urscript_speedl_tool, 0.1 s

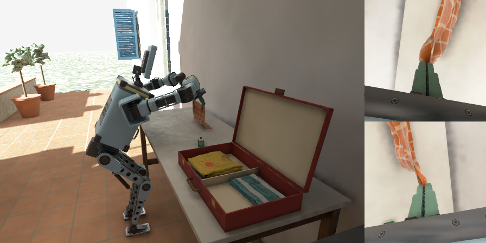R 156 446 1807, 46 88 14, 83 -48 29, 2. L 72 445 2047, 45 88 15, -83 48 -29, 2. Base. Camera 1480, -1 31 95, 100 3 0

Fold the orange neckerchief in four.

speedl(in_tool([0.007, -0.121, 0.044, 0.00, 0.00, 0.00]), a=5) # right
rq_move(254) # right
speedl(in_tool([0.004, 0.127, 0.050, 0.00, 0.00, 0.00]), a=5) # left
rq_move(255) # left
set_base([0.000, 0.000, 0.00])
